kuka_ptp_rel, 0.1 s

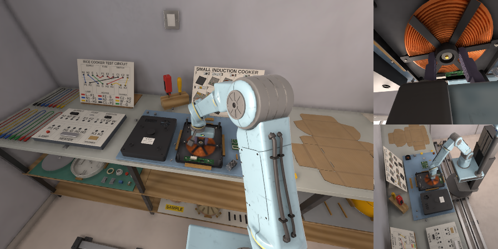R joints -23 32 5 102 -18 53 16, 514 224 45, 0 0 -100, 0 -100 0, 39. Torso joints 403. Base. Camera 23 198 597, 74 12 -67, 16 -99 0

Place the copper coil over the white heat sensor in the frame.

PTP_REL {A1 -0.03, A2 0.19, A3 -0.02, A4 0.13, A5 0.07, A6 -0.37, A7 0.15}
GRIP(30.6)
